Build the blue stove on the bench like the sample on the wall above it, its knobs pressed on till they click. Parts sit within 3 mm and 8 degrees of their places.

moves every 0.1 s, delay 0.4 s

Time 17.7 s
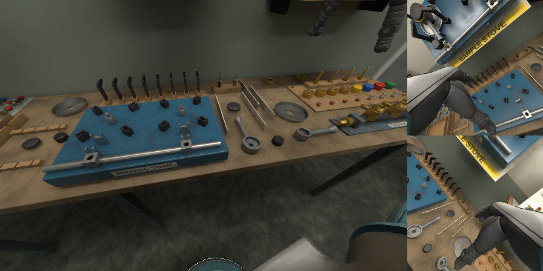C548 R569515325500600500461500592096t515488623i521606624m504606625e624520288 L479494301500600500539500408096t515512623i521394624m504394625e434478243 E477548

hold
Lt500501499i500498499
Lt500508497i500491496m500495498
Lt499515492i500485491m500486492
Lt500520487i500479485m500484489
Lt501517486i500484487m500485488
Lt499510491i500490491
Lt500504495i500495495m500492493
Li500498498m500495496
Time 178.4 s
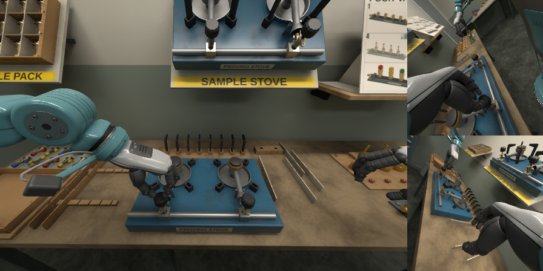C533 R601564299480596518428473564045t515517624i522576625m504577625e639545210 L479570298499600500403500474012t515468625i522442626m504440625e388522268 E500533

L499514499t501491497i499506498m500501499
L499517500
L498518500499501501500
L498518499
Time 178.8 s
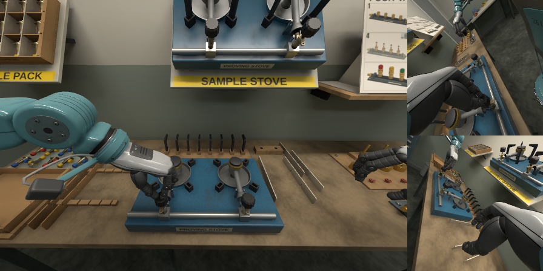C532 R601564299480596518428473564045t515517624i522576625m504577625e639545210 L479571298500600501403500474003t515465625i522448626m504445625e388522268 E500533

hold
L498514500
L498508500
L498503500
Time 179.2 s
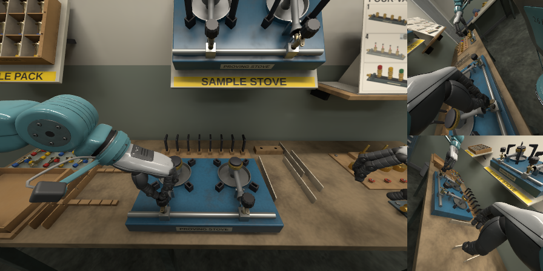C532 R601564299480596518428473564045t515517624i522576625m504577625e639545210 L480571298501600502403501474000t514465625i521452625m504448624e388522269 E500533

L498498500
L499495500
L500494500
Lt501494498
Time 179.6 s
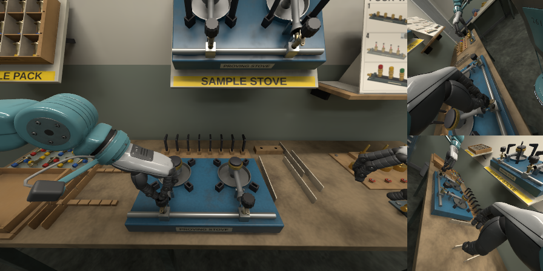C532 R601564299480596518428473564045t515517624i522576625m504577625e639545210 L479571298500600501403500474000t514465624i521452625m504448624e388522269 E500533

Lt501493498i500504498
Lt501492498i499505498m500501500
Lt502491497
Lt502490496i499506497m500502499
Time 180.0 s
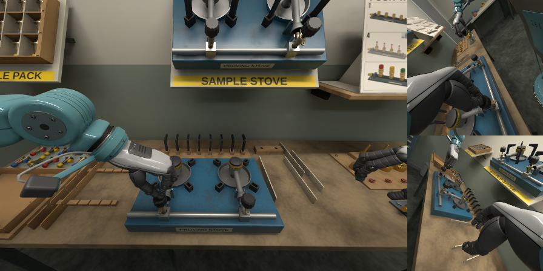C533 R601563299480596518428473564045t515517624i522576625m504577625e639545210 L479569297500600501403500474000t515461624i521452625m504448624e388522268 E500533

Lt502491497
L500500500t502499499i500499500m500495501
L500499500t501513501i501484502m500484502
L500498500t501523501i501473501m500479501
L501498501t500522501m500481500
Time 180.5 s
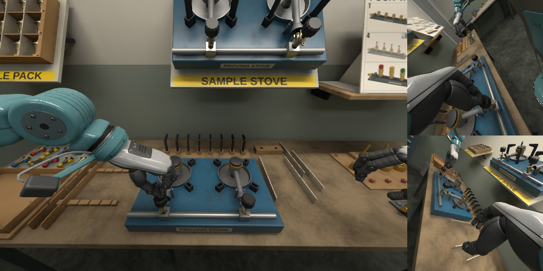C533 R601563299480596518428473564045t515517624i522576625m504577625e639545210 L479569297500600501403500474000t514459623i521451625m504448624e388522268 E500533

Lt500513500i500487499m500489500
L500501501
L500503500t500501500
L500505500
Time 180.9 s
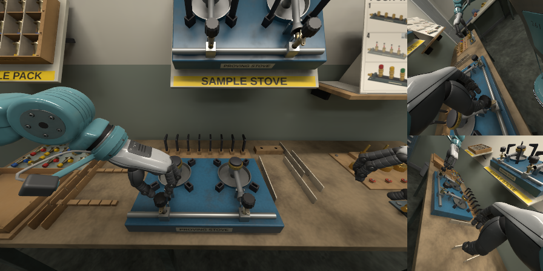C533 R601564299480596518428473564045t515517624i522576625m504577625e639545210 L479569297500600501403500474028t515474624i522431626m504432625e388522268 E500533

L500508500
L500510500e500500500
L500510500
L500509500
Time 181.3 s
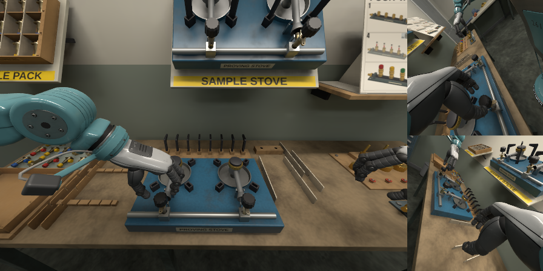C533 R601564299480596518428473564045t515517624i522576625m504577625e639545210 L479569298500600501403500474044t515482624i522424625m504424625e388522268 E500533

hold
hold
L500500500
hold
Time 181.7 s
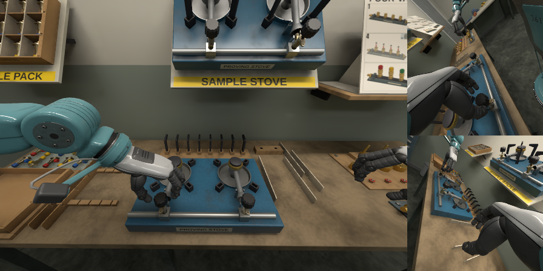C533 R601564299480596518428473564045t515517624i522576625m504577625e639545210 L479573298500600501403500474044t515482624i522424625m504424625e388523269 E500533

Lt500497500i500503500m500503500
L500501500t500495500i500505500m500505500
L500502500i500505500m500505500
L500502500t500496500i500505500m500505500
L500502500t500497500i500505500m500505500
Lt500497500i500505500m500505500
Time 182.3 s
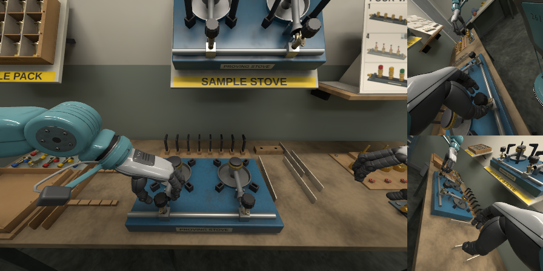C533 R601564299480596518428473564045t515517624i522576625m504577625e639545210 L479575298500600501403500474041t515481624i522425625m504426625e388523269 E500533

L500501500t500497500i500505500m500505500
L500501500t500501500i500505500m500505500
Lt500499500i500501500m500501500
Lt500494499i499503499
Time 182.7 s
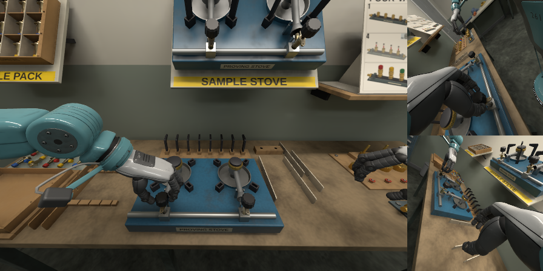C533 R601564299480596518428473564045t515517624i522576625m504577625e639545210 L479575298500600501403500474029t515476624i522432625m504432625e388524269 E500533

L500499499t501487497i499505498m500501499
L500498499t501486497i499508498m500503499
L500496500m500504498
L500496500t501487497i500509497m500505498
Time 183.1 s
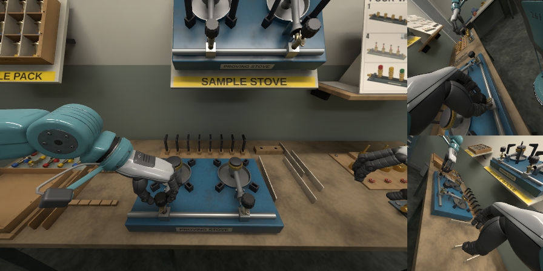C533 R601564299480596518428473564045t515517624i522576625m504577625e639545210 L479576298500600501403500474027t515477624i522435626m504436625e388524269 E500533

L500497500
hold
L500499500
L500499500
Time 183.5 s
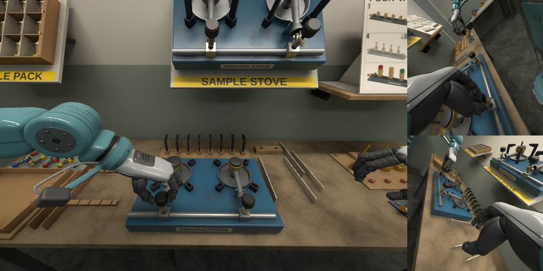C533 R601564299480596518428473564045t515517624i522576625m504577625e639545210 L479575298500600500403500474025t515474624i521434626m504435625e388523269 E500533

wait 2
L499501499502502499500
L498502498503504499500
L498503498503504499500
L499504499502503499500
